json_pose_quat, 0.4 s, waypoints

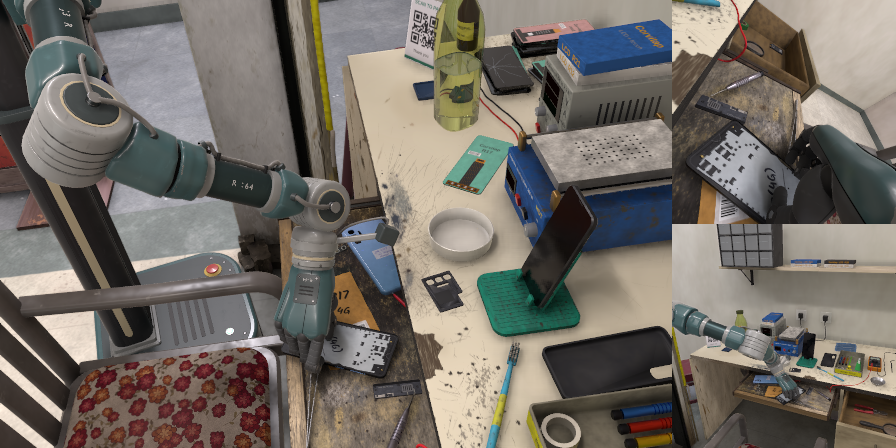R 261 -597 5, 1 -1 -100, -56 -83 1, 18, tips 17 24 106, 17 70 108, 6 44 75, -10 40 66, -21 39 59. Camera 164 -1154 772, 18 71 -68, 94 -32 -9
{"arm": {"position": [0.261, -0.597, 0.005], "rotation": [0.005, 0.957, -0.290, 0.006], "gripper": 0.018, "thumb": [0.017, 0.024, 0.106], "index": [0.017, 0.070, 0.108], "middle": [0.006, 0.044, 0.075], "ring": [-0.010, 0.040, 0.066], "little": [-0.021, 0.039, 0.059]}}

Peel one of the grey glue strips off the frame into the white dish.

{"arm": {"gripper": 0.009, "thumb": [0.017, 0.030, 0.106], "index": [0.017, 0.068, 0.108]}}
